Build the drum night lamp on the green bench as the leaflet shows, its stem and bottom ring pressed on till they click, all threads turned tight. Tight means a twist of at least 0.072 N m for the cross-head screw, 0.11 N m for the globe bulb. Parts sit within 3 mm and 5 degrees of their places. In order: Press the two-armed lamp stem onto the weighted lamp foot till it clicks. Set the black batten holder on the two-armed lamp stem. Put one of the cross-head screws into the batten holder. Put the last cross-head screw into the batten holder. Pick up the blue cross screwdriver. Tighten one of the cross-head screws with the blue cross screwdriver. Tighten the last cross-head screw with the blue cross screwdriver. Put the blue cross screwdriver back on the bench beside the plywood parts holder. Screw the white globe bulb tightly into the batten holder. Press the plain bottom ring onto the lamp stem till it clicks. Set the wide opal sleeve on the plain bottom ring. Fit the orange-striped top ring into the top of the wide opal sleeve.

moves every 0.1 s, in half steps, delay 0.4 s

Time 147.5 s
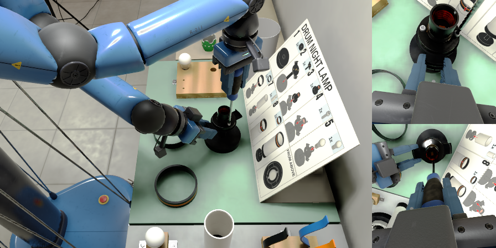C552 R522632378499600502590500544029e452574339 L508672378561570536551501414028e410604399

R502508501501616498500
R502508501501616498500
R500508500501618498500
R500508500501618498500
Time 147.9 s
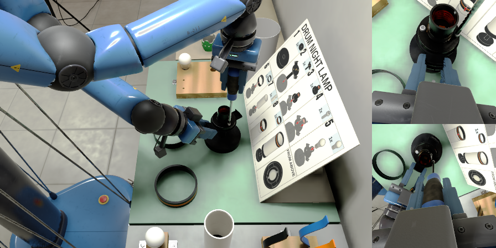C552 R522632378501600501586499449029e451575339 L508672378561570536551501414028e410604399

R500508500501616498500
R501508498501616498500
R501508498499616497500
R501508498499618497500
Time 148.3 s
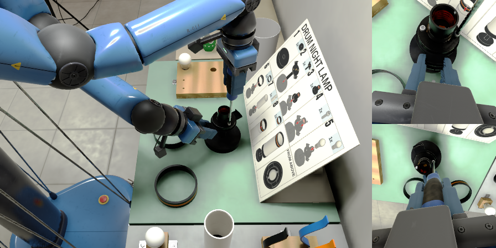C552 R522632378502600499525499403029e451574339 L508672378561570536550501414028e410604399

R501508498499618497500
R501508498499618497500
R501508498499616497500
R501508498499618497500
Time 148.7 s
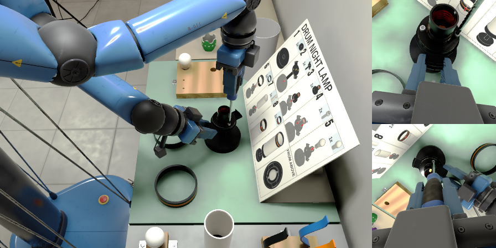C552 R521632378501600498441499419029e451573340 L508672378561570536550501414028e410604399

R501506498499610497500
R501496498499568497500
R501484498499516497500
R501482498498456499500
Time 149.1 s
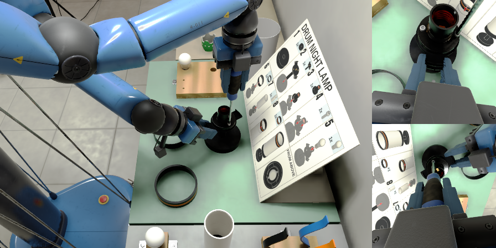C552 R521632378499600498400499495029e452572340 L508672378561570536550501414028e410604399

R497492501499408502500
R499498502500388500500
R500498500500384500500
R501498498500384500500
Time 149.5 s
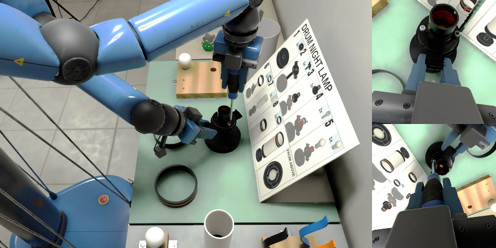C552 R522630378499600498404500529029e452573340 L508672378561570536550500414028e410604399

R502498501500386500500
R500498500499386502500
R500498500499384502500
R500498500500384500500
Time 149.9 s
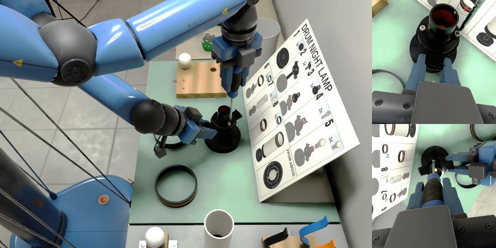C552 R522629378501600498415499447029e451573340 L508672378561570536550500414028e410604399

R499498502500384500500
R499500502500384500500
R500500500500384500500
R500498500500384500500
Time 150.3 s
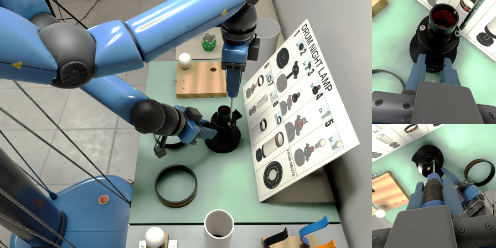C552 R522629378502600499487499401029e451574340 L508672378561570536550500414028e410604399

R499498502500384500500
R499498502500384500500
R497498501498384499500
R498498499498384499500
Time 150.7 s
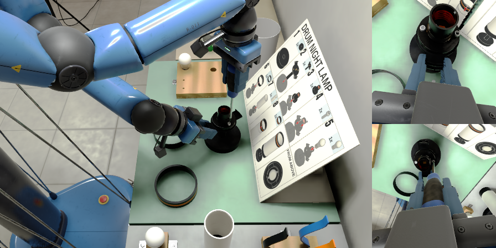C552 R522629378502600501569499428029e450575339 L508672378561570536550500414028e410604399

R498498499500384500500
R500498500500386500500
R500498500500384500500
R500498500500384500500
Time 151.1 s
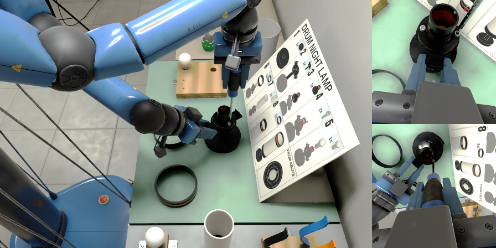C552 R522629378501600502600499508029e451575339 L508672378561570536550500414028e410604399

R498498499500394500500
R498498499500434500500
R499498502500476500500
hold
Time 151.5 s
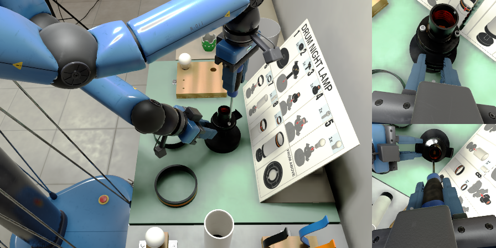C552 R522629378499600502557499582029e452574339 L508672378561570536550500414028e410604399

hold
R500516500
R500530500500510500500
R500522500500550500500
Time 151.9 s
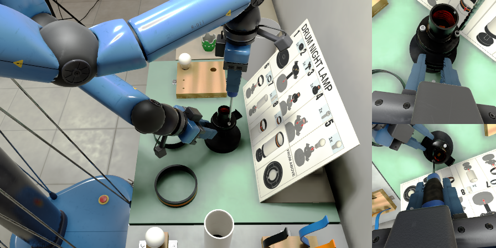C552 R521629378498600501519499598029e452573339 L508672378561570536550500414028e410604399

R500510500500592500500
R500510500501612498500
R500510500500618500500
R500510500500618500500
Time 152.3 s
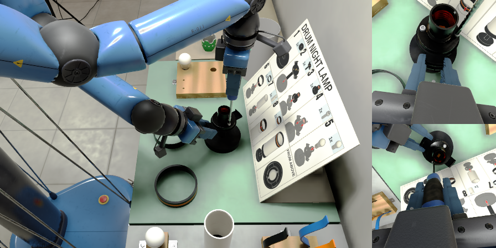C552 R522632378498600501527499596029e452573339 L508672378561570536550500414028e410604399

R500510500501616498500
R500510500501616498500
R500510500501618498500
R500510500501618498500
